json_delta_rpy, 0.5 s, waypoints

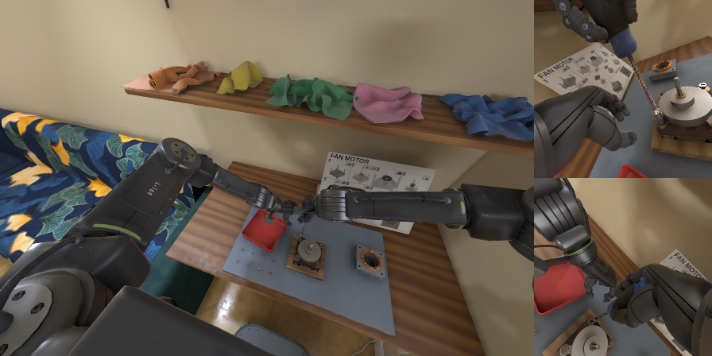R 480 13 247, -8 9 -99, 96 26 -6, 19, tips 12 22 104, 20 52 105, 5 56 105, -8 36 46, -18 35 43. L 518 45 126, -7 -32 -94, -59 78 -22, 26, tips 12 -20 104, 20 -59 106, 5 -58 105, -8 -34 55, -18 -33 50. Base. Camera 132 27 752, 66 23 -71, 33 -94 0

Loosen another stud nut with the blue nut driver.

{"right": {"position": {"x": -1.6, "y": -0.6, "z": -6.9}, "rotation": {"roll": 0.0, "pitch": 0.1, "yaw": 8.5}, "grip": 0.05, "thumb": {"thumb_x": 0.5, "thumb_y": 9.9, "thumb_z": -2.6}, "index": {"index_x": -0.8, "index_y": -1.4, "index_z": -0.1}, "middle": {"middle_x": 0.2, "middle_y": -6.6, "middle_z": -2.2}, "ring": {"ring_x": -0.4, "ring_y": -0.6, "ring_z": 0.5}, "little": {"little_x": 0.3, "little_y": 0.0, "little_z": 0.1}}, "left": {"position": {"x": 0.0, "y": 0.1, "z": -0.1}, "thumb": {"thumb_x": 0.1, "thumb_y": 0.1, "thumb_z": 0.0}, "index": {"index_x": 0.1, "index_y": -0.2, "index_z": -0.8}, "middle": {"middle_x": 0.0, "middle_y": -0.2, "middle_z": -0.2}, "ring": {"ring_x": 0.0, "ring_y": 0.0, "ring_z": 0.1}, "little": {"little_x": 0.5, "little_y": 0.3, "little_z": -0.8}}, "base": {"forward": 0.0, "left": 0.1, "turn_left": 0.0}}
